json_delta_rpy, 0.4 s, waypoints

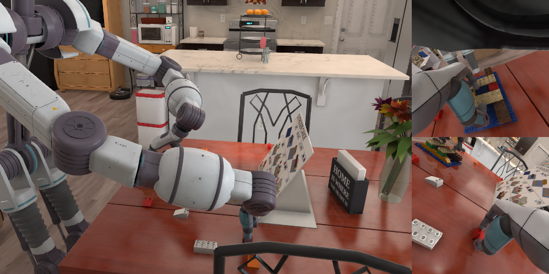R 801 -95 797, 0 0 -100, -11 99 0, 13, tips 21 35 153, 24 81 155, 9 56 79. L 419 204 845, 1 17 -98, 97 24 5, 27, tips 24 -25 135, 25 -90 135, 9 -55 84. Base. Camera 906 -961 1452, -25 90 -36, 96 27 1

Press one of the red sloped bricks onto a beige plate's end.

{"right": {"position": {"x": -0.4, "y": 0.3, "z": -0.9}, "grip": 0.00, "thumb": {"thumb_x": 2.4, "thumb_y": 22.7, "thumb_z": -7.0}, "index": {"index_x": 3.3, "index_y": -23.0, "index_z": -7.2}, "middle": {"middle_x": 0.0, "middle_y": 0.1, "middle_z": 0.0}}, "left": {"position": {"x": -0.9, "y": -1.1, "z": 6.3}, "rotation": {"roll": -4.0, "pitch": 0.4, "yaw": 29.9}, "grip": 0.40, "thumb": {"thumb_x": -1.8, "thumb_y": 15.4, "thumb_z": 18.4}, "index": {"index_x": -3.3, "index_y": -15.8, "index_z": 19.3}, "middle": {"middle_x": 0.0, "middle_y": 0.8, "middle_z": 8.9}}, "base": {"forward": -0.1, "left": -0.2, "turn_left": 0.0}}
